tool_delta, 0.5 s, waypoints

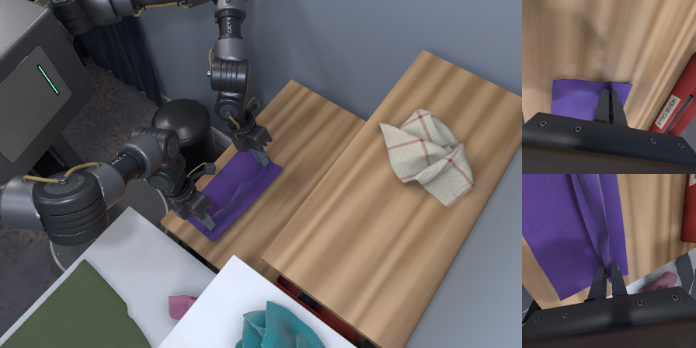R -163 1020 399, 35 90 -27, 71 -44 -55, 10. L -23 1020 582, 35 90 -27, 71 -44 -55, 3. Base. Camera 1842, -2 88 47, 100 3 0

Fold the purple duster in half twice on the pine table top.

R499503497500500500536 L501503498500500500521 B500500500
